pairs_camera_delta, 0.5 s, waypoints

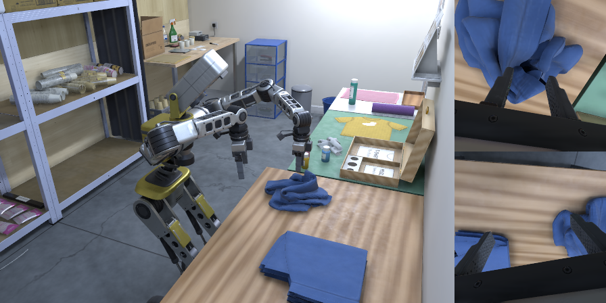R 59 61 1414, 13 90 41, 15 -43 89, 110. L 304 60 1604, 4 90 43, 36 -42 84, 48. Base. Camera 893, -3 -90 -44

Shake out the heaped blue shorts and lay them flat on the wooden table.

R: position x=+0 y=+0 z=+0 | L: position x=-15 y=-11 z=+2 rotation rx=-0.3 ry=-13.5 rz=-6.2
